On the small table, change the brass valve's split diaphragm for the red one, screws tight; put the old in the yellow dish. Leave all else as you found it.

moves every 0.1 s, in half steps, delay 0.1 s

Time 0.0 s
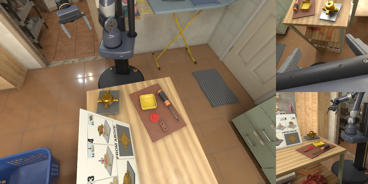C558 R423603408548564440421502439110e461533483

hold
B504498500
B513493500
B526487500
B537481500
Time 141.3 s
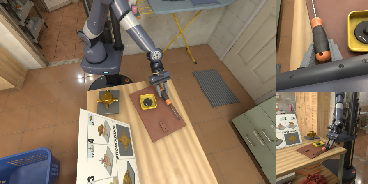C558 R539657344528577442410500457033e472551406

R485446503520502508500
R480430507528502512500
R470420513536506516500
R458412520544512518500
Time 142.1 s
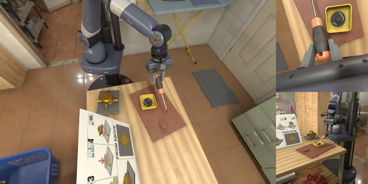C558 R526628349506599485405501469033e458543406

R423440529558540510500
R426450527559540508500
R429462528558542503500
R435478526556544500500
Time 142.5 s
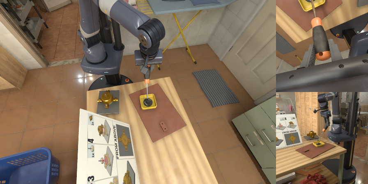C558 R510615355501596528400502497033e453543400

R443500523555540495500
R454522518550536492500
R469530512537526494500
R481528508524514496500
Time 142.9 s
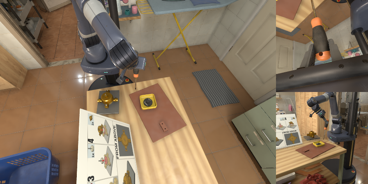C558 R499615360519577561404502527033e446544393

R491526504510506498500
R496522501
R494514495489500505500
R492516489474500511500
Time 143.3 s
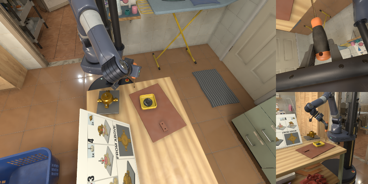C558 R497619361525569568406501534033e445545389

R492516486461500515500
R494516487455500516500
R494514492455500516500
R495514493455500516500
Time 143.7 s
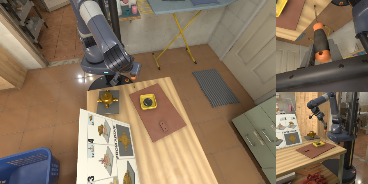C558 R495621358518585550406500534033e444541397

R497512495455500516500
R495510496457500515505
R495508496460500513500
R496508498469500512500
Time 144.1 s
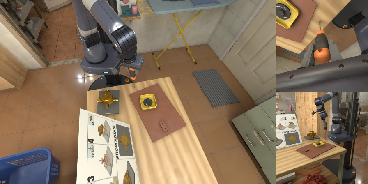C558 R495622357508597521406500534032e442537408

R499506498481498508500
hold
R496506498
hold
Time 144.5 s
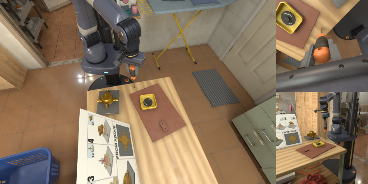C558 R495622357503600507406500533032e441535412

R496504501497500500490
R494492502494500499500
R491476504493498497500
R484450509491492494500
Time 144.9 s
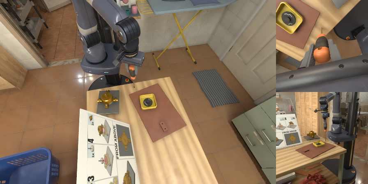C558 R494622357504600506406501533031e440535413

R479428508487484492500
R472410505484476491500
R462406495484474491500
R447426466489478498500
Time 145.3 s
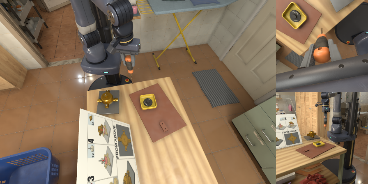C558 R490607358509600497403509522031e431532423

R436458437495482503500
R431482419499488506500
R430494414502492506500
R429498413503494508500
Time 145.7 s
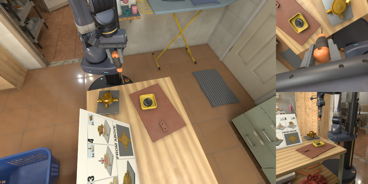C558 R477596346509599494401510507031e429532422

R433500415502494510500
R444508427504492509500
R459518441505492507500
R474522460506492505500
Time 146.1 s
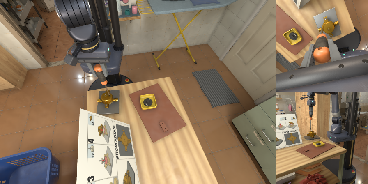C558 R463597328503600497400503502031e431535409

R488520476505494504500
R496512491
R497502500500500500500
hold
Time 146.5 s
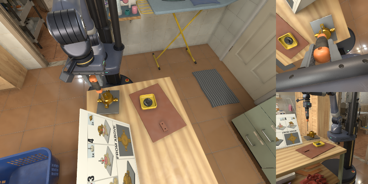C558 R460601322501600501400501498031e433537402

hold
R500504500500520500500
R498510501500544500500
R500514503500562500500
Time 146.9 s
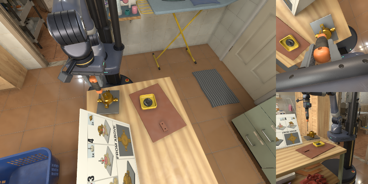C558 R460602322501600501400501509031e433537401

R500516503500570500500
R498518501500548500500
R498518501500520500500
R497520502
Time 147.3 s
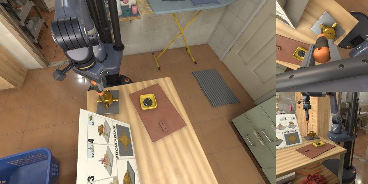C558 R460605322501600501411501546031e433537401

R498518501500510500500
R498510501500548500500
R500506503500590500500
R498506501500610500500
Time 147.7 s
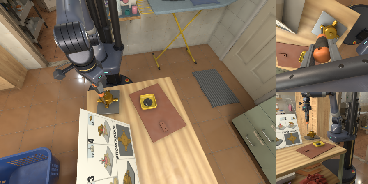C558 R460608322501600500427500568031e433538401

R498506501500616500500
R500506500501614502500
R500506500501614502500
R498506501500616500500
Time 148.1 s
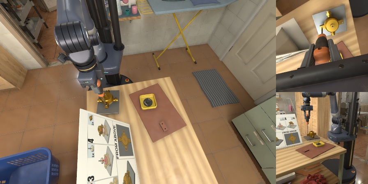C558 R460608322501600500504500600031e433537401

R498506501500614500500
R498506501500614500500
R498506501500614500500
R498506501500614500500
